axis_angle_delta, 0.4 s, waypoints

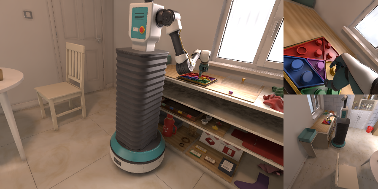R 451 -320 876, 2 0 -100, 98 21 2, 25, tips 15 19 125, 15 75 126, 6 44 72, -10 40 64, -22 39 58. Base. Camera -940 -750 1215, 72 57 -40, 65 -76 7

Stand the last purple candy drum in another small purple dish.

position: -5.7 -16.1 0.2; rotation: 0.02 0.01 1.00 18.6; gripper: 2.6; thumb: 0.0 0.0 0.0; index: 0.0 0.0 0.0; middle: 0.0 0.0 0.2; ring: 0.0 0.0 0.2; little: 0.0 0.0 0.2
base: 0.0 0.0 0.0
